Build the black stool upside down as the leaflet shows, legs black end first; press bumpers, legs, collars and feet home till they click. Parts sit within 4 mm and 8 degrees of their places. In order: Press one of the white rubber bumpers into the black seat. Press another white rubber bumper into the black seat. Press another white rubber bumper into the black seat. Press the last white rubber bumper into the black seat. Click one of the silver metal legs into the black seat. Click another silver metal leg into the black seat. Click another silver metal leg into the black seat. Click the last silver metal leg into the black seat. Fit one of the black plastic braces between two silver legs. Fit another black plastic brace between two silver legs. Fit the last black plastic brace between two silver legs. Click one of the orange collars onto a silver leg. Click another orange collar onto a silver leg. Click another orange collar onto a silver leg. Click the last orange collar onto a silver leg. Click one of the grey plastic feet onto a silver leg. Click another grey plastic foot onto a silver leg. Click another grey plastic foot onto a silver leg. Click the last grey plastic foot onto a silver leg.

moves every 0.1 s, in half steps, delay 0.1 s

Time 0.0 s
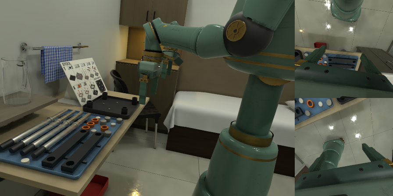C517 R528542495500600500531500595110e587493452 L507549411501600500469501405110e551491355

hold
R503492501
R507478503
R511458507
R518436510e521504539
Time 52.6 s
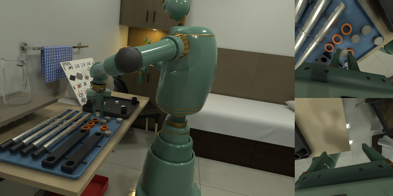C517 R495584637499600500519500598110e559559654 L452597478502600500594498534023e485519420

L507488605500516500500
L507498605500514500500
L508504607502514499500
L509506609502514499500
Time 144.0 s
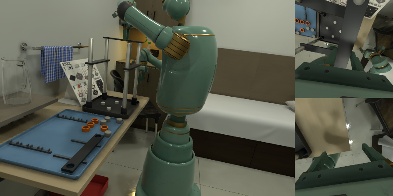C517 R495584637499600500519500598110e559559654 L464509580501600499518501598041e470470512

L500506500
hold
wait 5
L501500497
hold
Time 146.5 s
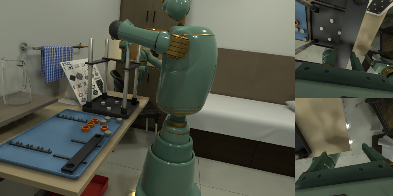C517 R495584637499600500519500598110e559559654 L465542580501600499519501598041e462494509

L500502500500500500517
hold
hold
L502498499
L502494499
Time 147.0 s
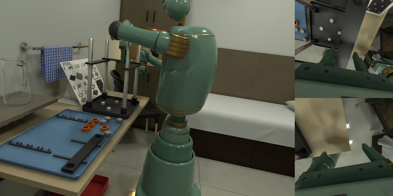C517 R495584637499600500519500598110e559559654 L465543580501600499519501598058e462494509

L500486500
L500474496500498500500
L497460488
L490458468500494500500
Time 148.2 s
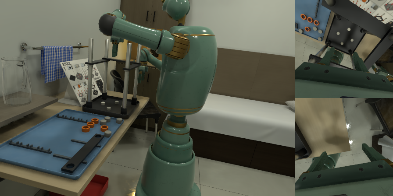C517 R495584637499600500519500598110e559559654 L453532546501600499496501600058e457490476

L465500398497480499500
L466500399498480501497
L466502397498480501497
L473512400497478499500
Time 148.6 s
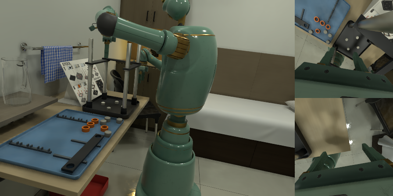C517 R495584637499600500519500598110e559559654 L446532524501600500480500598058e461490455

L482526404499474498500
L493540406500470500500
L503552412498468501500
L509560413497466499500
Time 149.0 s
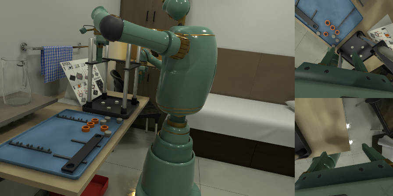C517 R495584637499600500519500598110e559559654 L442538502501600500461501592055e469495437

L512562414499464498500
L511562412500464500500
L512562414500466500500
L512562414500466500500
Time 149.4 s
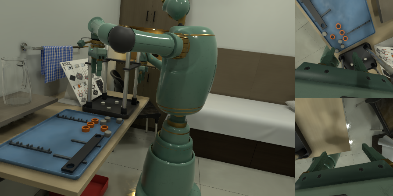C517 R495584637499600500519500598110e559559654 L445552483502600500438501578055e481503422

L512560414500466500500
L512562411498466501500
L513562413498466501500
L513562413500464500500
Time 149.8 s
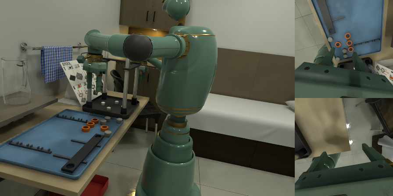C517 R495584637499600500519500598110e559559654 L448566464502600500419501559055e495507412

L512560414500466500500
L513562416500468500500
L515564419500468500500
L517562427500470500500
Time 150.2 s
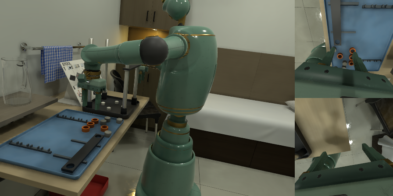C517 R495584637499600500519500598110e559559654 L451580445502600501407502536055e507508406

L522560443500476500500
L520552460498484501500
L514538477498490501500
L508520490
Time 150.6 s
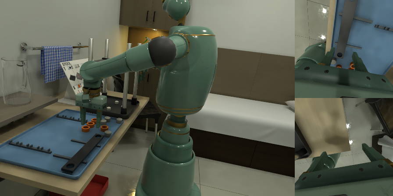C517 R495584637499600500519500598110e559559654 L455593432502600501402502517055e513507405

L505506497
hold
hold
L500500500
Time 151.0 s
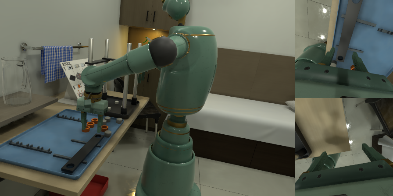C517 R495584637499600500519500598110e559559654 L456596431502600500401502516055e513507405

L500508496
L499522487
L496536477
L493548469500502500500
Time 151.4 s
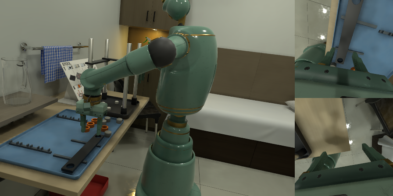C517 R495584637499600500519500598110e559559654 L456599429502600500401502516055e512508405

L494552471
L497546483
L500536496
L502524499500500500500
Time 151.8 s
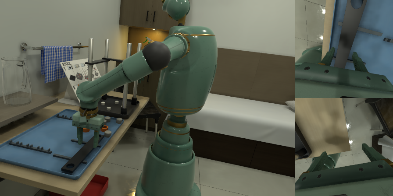C517 R495584637499600500519500598110e559559654 L455610424502600501401502516055e509512406

L500514500
hold
hold
L502500499500500500460
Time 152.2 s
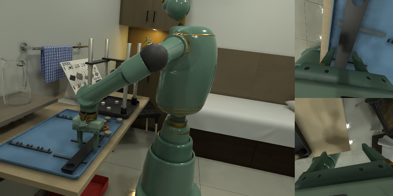C517 R495584637499600500519500598110e559559654 L455613424503600501401502516055e507513407

L502500499500500500460
L500500500500500500460
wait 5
L501500502
hold
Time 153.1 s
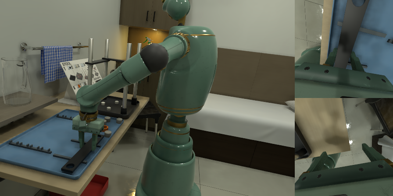C517 R495584637499600500519500598110e559559654 L455613424503600501401502516041e507513407

hold
hold
L500490500
L500476500
L501458502
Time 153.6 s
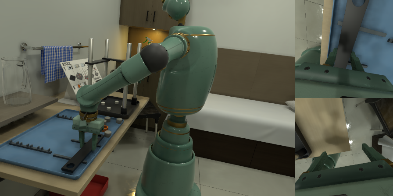C517 R495584637499600500519500598110e559559654 L455612424503600501401502516041e507513407

L500440507500504500500
L500428519500510500500
L500422535500516500500
L500418551500524500500
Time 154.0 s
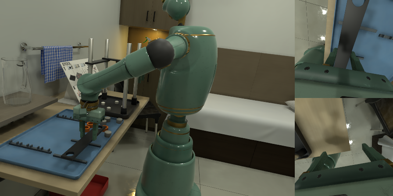C517 R495584637499600500519500598110e559559654 L455600426502600501402502520041e512509405

L500416563500530500500
L500416567500532500500
L501416569500534500500
L501416569501534497500
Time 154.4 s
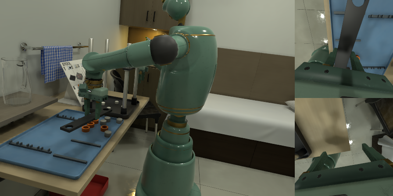C517 R495584637499600500519500598110e559559654 L455582439501600500409501540041e513506404

L500414570501532497500
L500414570500532500500
L500416570500534500500e454496516
L501416572502534499500e446488523
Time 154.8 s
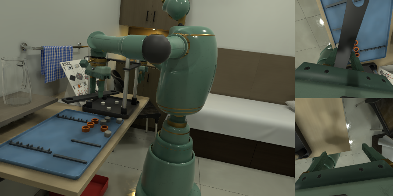C517 R495584637499600500519500598110e559559654 L455563454502600499422502562041e507506406

L501414572502532499500
L503414571500532500500
L503414571500534500500
L503414571502534499500
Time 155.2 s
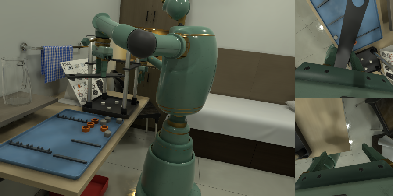C517 R495584637499600500519500598110e559559654 L454544469501600500440501580041e495503412

L503414571502534499500
L503416568500534500500
L503416568500532500500
L501414569500532500500
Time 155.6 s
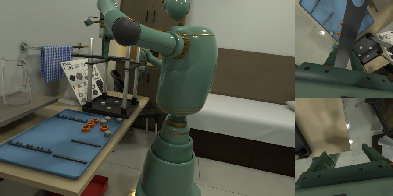C517 R495584637499600500519500598110e559559654 L454525484502600500463501593041e481494423

L501416569500532500500
L504424570500532500500
L504432572500534500500
L501456581500532500500
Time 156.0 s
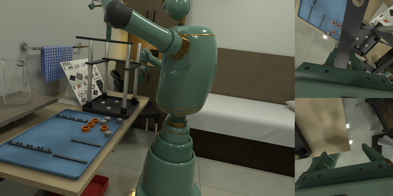C517 R495584637499600500519500598110e559559654 L454507499502600499487501599041e473480437

L503482587501530502500
L501502583503526501500
L501512572502522499500
L500512551500516500500
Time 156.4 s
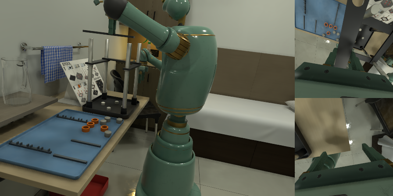C517 R495584637499600500519500598110e559559654 L454502518502600499510501599041e466474454

L501508530501508502500
L501504513
hold
hold
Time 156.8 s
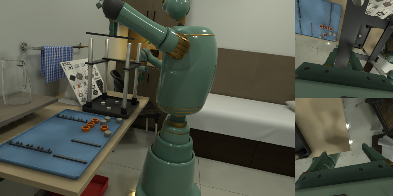C517 R495584637499600500519500598110e559559654 L454503526502600499518501598041e464474461

hold
L500506500502502499500
L500514500
L500518500
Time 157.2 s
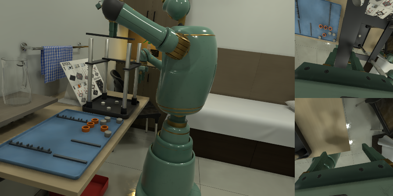C517 R495584637499600500519500598110e559559654 L454505526502600499519500598041e464475460

L500520500
L500518500
L500512500
L502508499
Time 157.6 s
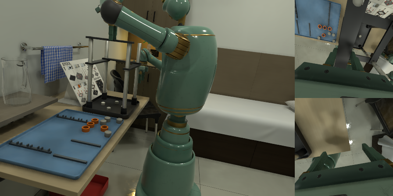C517 R495584637499600500519500598110e559559654 L453509526502600499519500598041e463478460

L502506499
hold
hold
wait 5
L502512499
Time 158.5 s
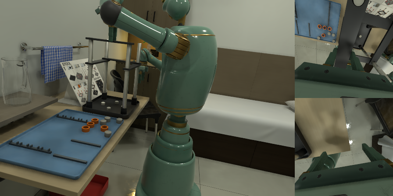C517 R495584637499600500519500598110e559559654 L453510526502600499519500598041e462479459

L502530499
L500550500
L500564500
L502568499
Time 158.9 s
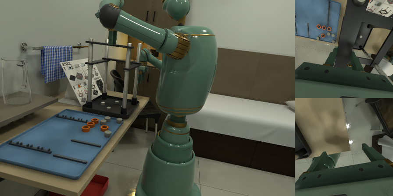C517 R495584637499600500519500598110e559559654 L454517526502600499519500598041e461484459

L502568499
L502568499e493550497
L502564499e495550496
L500550500500502500500
